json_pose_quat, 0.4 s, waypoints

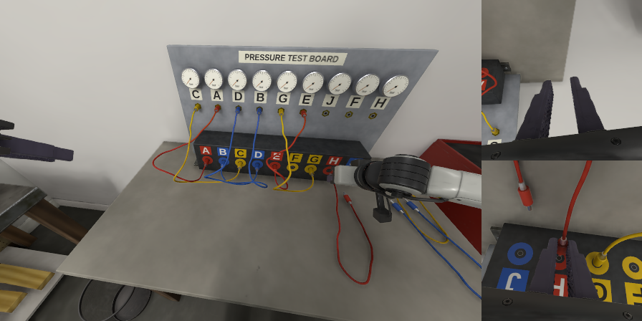R 497 -350 70, 63 -13 -77, 21 98 0, 14. L 442 369 264, 64 -1 -77, 0 100 0, 26. Base. Head -4 42. Camera 153 -6 485, 74 -5 -67, -7 -100 0
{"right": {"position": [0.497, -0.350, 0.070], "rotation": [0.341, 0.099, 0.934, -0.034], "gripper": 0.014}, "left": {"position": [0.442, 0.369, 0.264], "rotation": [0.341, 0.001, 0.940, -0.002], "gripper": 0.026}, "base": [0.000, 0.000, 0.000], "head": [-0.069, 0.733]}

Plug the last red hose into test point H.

{"right": {"position": [0.503, -0.352, 0.069], "gripper": 0.000}, "head": [-0.071, 0.733]}
